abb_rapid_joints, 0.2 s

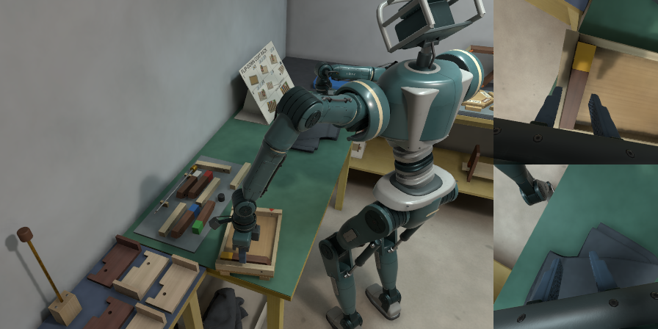R joints 67 10 -72 83 -104 103 -102, 428 8 141, -19 3 -98, 14 99 0, 40. L joints 30 124 -108 99 -35 23 -18, 14 638 78, 2 3 -100, 77 -64 0, 41. Torso joints 422. Base. Camera -663 980 989, 70 -38 -60, -50 -87 -3
T_ROB_R: MoveAbsJ [66.6,10.1,-71.5,83.5,-104.1,102.8,-102.2], vmax, fine, tool0;
T_ROB_R: g_MoveTo 40.3;
T_ROB_L: MoveAbsJ [30.2,124.3,-108.3,99.3,-34.9,23.4,-18.1], vmax, fine, tool0;
T_ROB_L: g_MoveTo 40.5;
Set_torso [421.7];
Set_base [0.0,0.0,0.0];

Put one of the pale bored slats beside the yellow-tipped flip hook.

T_ROB_R: MoveAbsJ [66.6,10.0,-71.5,83.4,-104.1,102.8,-102.2], vmax, fine, tool0;
T_ROB_L: MoveAbsJ [28.9,125.6,-103.1,101.9,-38.3,22.8,-20.7], vmax, fine, tool0;
Set_base [-0.1,0.1,0.0];
